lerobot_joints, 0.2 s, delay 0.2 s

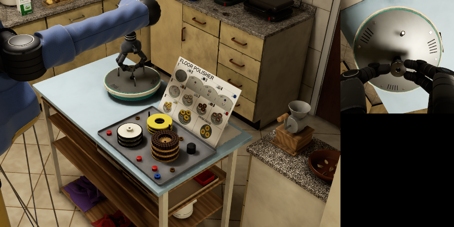R joints 91 19 -112 72 -70 7 6, 913 -100 137, 1 0 -100, -74 67 -1, 29, tips 0 -26 159, 15 24 160, -15 26 160. Torso joints 891. Base. Camera -885 -1337 1393, 71 40 -58, 49 -87 1
{"j1.pos": 91.4, "j2.pos": 18.6, "j3.pos": -111.5, "j4.pos": 71.8, "j5.pos": -70.1, "j6.pos": 7.0, "j7.pos": 6.5, "grip.pos": 19, "thumb_x.pos": 0.0, "thumb_y.pos": -26.3, "thumb_z.pos": 158.5, "index_x.pos": 15.2, "index_y.pos": 23.9, "index_z.pos": 159.7, "middle_x.pos": -15.2, "middle_y.pos": 26.3, "middle_z.pos": 160.1, "t1.pos": 891.4, "forward.pos": 0.0, "left.pos": 0.0, "turn_left.pos": 0.0}

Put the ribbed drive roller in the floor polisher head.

{"j1.pos": 91.3, "j2.pos": 18.6, "j3.pos": -111.4, "j4.pos": 71.1, "j5.pos": -70.4, "j6.pos": 7.8, "j7.pos": 6.3, "grip.pos": 9, "thumb_x.pos": 0.0, "thumb_y.pos": -20.3, "thumb_z.pos": 156.0, "index_x.pos": 15.2, "index_y.pos": 20.6, "index_z.pos": 158.3, "middle_x.pos": -15.2, "middle_y.pos": 18.8, "middle_z.pos": 157.4, "t1.pos": 891.4, "forward.pos": 0.0, "left.pos": 0.0, "turn_left.pos": 0.0}
